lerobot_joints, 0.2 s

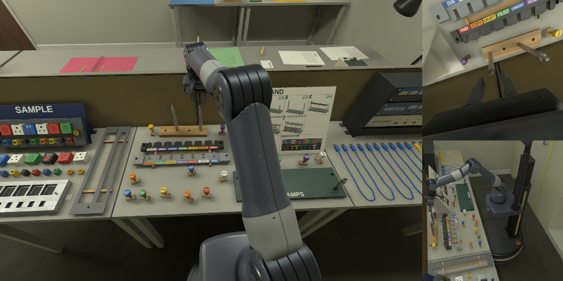R joints -16 53 45 -3 73 20, 675 166 203, 17 -1 -99, 5 100 0, 38. Torso joints 416. Head -3 50. Camera 18 150 717, 64 -3 -77, -5 -100 0
{"j1.pos": -16.1, "j2.pos": 52.5, "j3.pos": 44.8, "j4.pos": -3.1, "j5.pos": 73.3, "j6.pos": 19.7, "grip.pos": 34, "t1.pos": 415.8, "pan.pos": -2.9, "tilt.pos": 49.9}

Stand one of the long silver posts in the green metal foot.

{"j1.pos": -16.1, "j2.pos": 53.7, "j3.pos": 47.8, "j4.pos": -3.2, "j5.pos": 69.3, "j6.pos": 19.9, "grip.pos": 34, "t1.pos": 415.7, "pan.pos": -3.1, "tilt.pos": 50.0}
